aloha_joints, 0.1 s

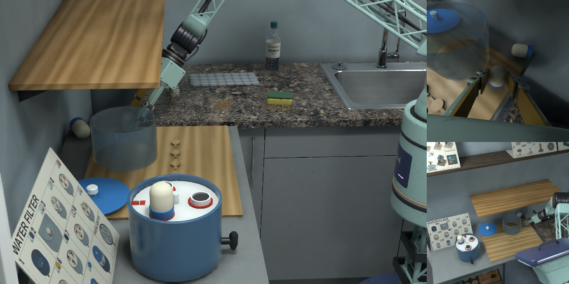R joints 24 55 91 81 33 -125, 1011 -236 52, 58 34 -74, 50 -87 0, 51. Torso joints 216. Camera 837 1749 946, -5 -89 -45, -100 5 0
[0.419, 0.964, 1.585, 1.410, 0.582, -2.177, 0.29, 0.216]

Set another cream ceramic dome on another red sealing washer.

[0.419, 0.957, 1.587, 1.402, 0.582, -2.168, 0.21, 0.216]
